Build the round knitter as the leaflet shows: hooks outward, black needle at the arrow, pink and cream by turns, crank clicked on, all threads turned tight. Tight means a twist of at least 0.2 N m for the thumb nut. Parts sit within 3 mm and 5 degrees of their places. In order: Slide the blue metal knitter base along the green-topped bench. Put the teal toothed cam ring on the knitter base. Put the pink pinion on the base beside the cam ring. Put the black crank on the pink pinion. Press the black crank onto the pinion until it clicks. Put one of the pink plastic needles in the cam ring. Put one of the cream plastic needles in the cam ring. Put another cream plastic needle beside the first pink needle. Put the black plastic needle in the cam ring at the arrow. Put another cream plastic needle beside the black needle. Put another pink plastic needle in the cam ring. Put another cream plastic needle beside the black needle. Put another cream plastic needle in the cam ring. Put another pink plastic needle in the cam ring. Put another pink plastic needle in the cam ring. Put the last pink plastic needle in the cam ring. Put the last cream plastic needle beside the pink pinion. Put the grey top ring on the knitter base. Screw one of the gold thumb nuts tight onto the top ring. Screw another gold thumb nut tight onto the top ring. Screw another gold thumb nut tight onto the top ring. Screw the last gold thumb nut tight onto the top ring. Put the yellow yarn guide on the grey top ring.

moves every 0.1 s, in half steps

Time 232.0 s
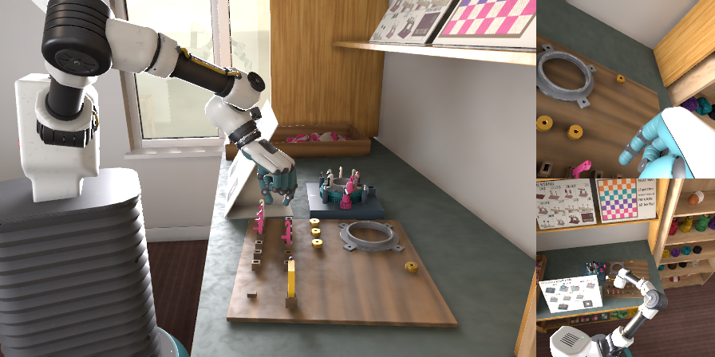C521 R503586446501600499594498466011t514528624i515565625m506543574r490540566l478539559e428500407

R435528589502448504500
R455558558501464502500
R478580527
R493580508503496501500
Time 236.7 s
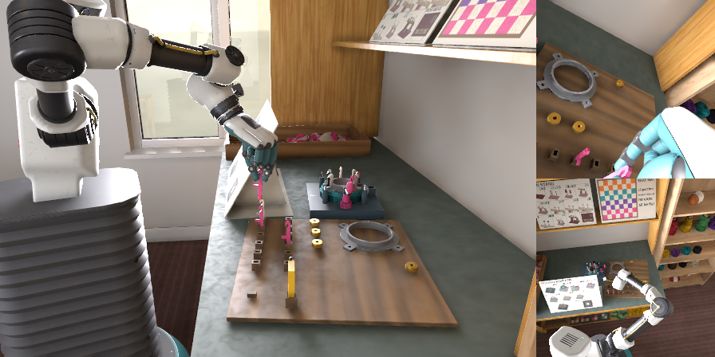C521 R496573445501600500591499459000t515537624i517555626m507545563r490542556l478541551e419503400

R503484398497572499500
R497484401497572499500
R493486401496574497500
R489488403495574498500
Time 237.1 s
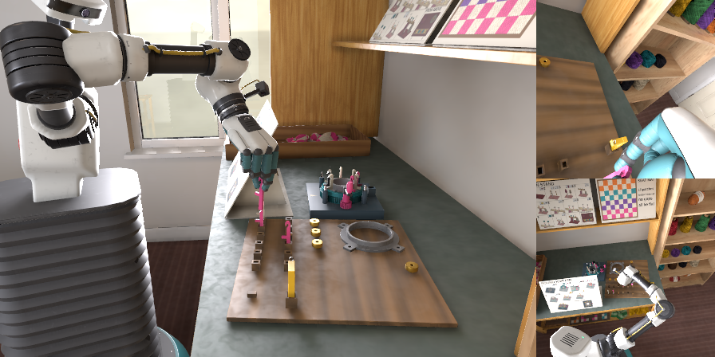C521 R496570425502600500562499422000t515537624i517555626m507545563r490542556l478541551e419511395

R492492403496574500500
R494494411496568500500
R495496440496546500500
R496498475
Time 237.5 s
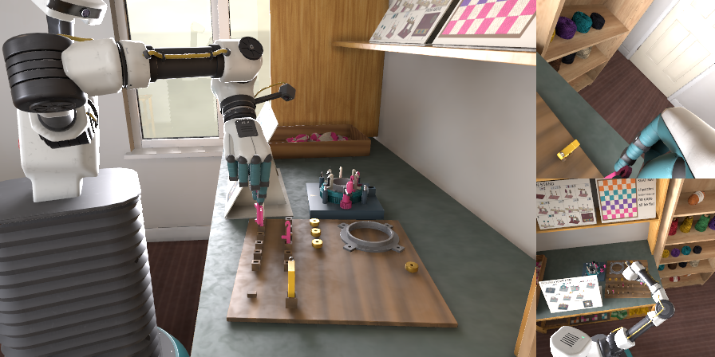C521 R495569409501600498524497403000t515537624i517555626m507545563r490542556l478541551e420514394

Rt503510497i501489496m500500499r499501500l500501500
R498496501
hold
B501501501
